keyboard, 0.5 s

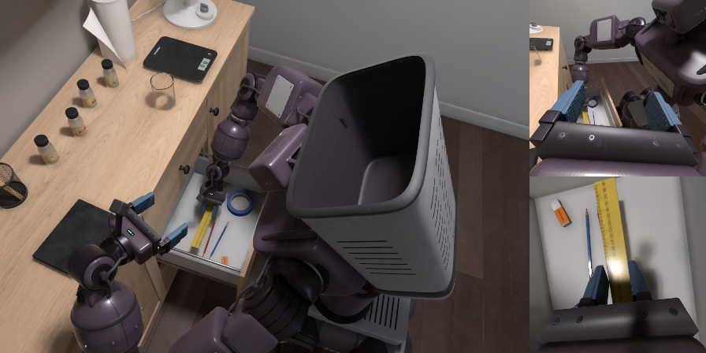R -78 1398 742, -16 82 -55, -96 0 29, 33. L -135 775 395, 65 17 74, 75 0 -66, 94. Camera 1835, 8 83 55, 100 -10 0

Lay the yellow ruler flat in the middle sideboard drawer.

R> a20 f51 w6 x9
